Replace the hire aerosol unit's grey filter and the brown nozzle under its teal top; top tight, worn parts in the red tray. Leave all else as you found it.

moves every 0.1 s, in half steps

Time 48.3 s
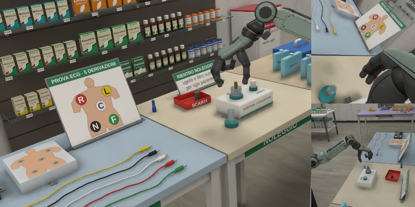C521 R555607566500600500401500516068t520510649i529603651m508591647r486549580e660580535

Rt500479500i491518500m499458456
Rt500480498i492518497m501469451
Rm502485468
Rm501496488
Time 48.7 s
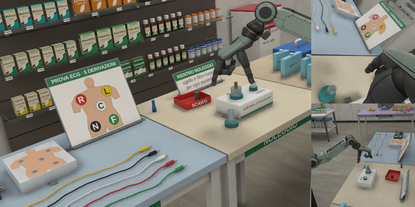C521 R555607566500600500401500516081t519488648i520624648m508553596r486549580e660580535

Rm500499493
hold
hold
R500500503t500501500i499493501
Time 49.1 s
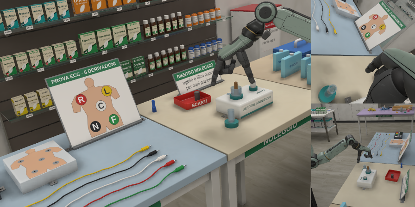C521 R555607566500600500401500516082t519487648i520625648m508552590r486549580e660580535

R502500504500502500500t500504501i499489502
R502500507t500507501i499488501
R504502511500502500500t500509501i500489501
R506502512500504500500t500510500i500490500
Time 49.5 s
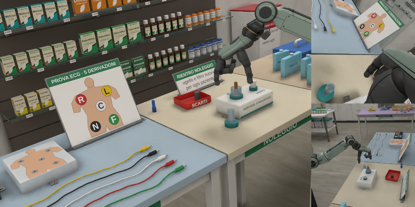C521 R556608568500600500402500518065t520497649i519609650m508552590r486549580e660580535

R506502512500506500500t500511500i500490500
R506502515500506500500t500511500i500490500
R508504519500506500500t500511500i500489500
R508504522500506500500t500511500i500489500
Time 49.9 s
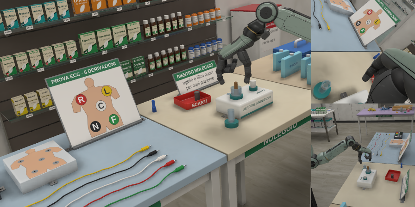C521 R557608571500600499402500522044t520511649i519595650m508552590r486549580e661580535

R508504522500506500500t500510500i500489500
R510502523501508498500t500510500i501489500
R510502523503508500500t500510500i500494500
R508502525502508501500t500510500i500494500
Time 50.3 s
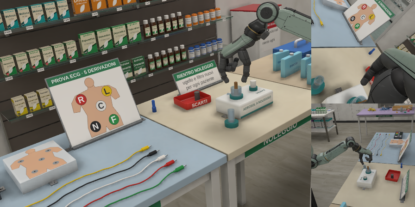C521 R559609577500600500404500528026t519523649i520584650m508552590r486549580e661580535

R508504522500506500500t500510500i500496500
R508504519500506500500t500503499i501493499m500500499
R506502518500506500500t501513497i502483496m500500497r500500497
R506502515500506500500t500501500i500499500m500501500r500499500
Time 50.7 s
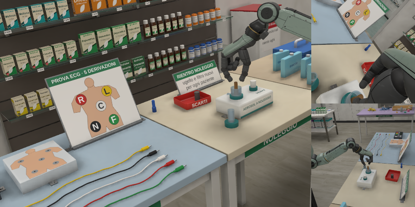C521 R561609581500600500405500532008t520535647i522571648m508552588r486549578e661580535

R504502514t500502500i499500500r500500501
R504502511501502498500t500497501i499508501m500500502
R504502508500504500500t500499501
R502502507
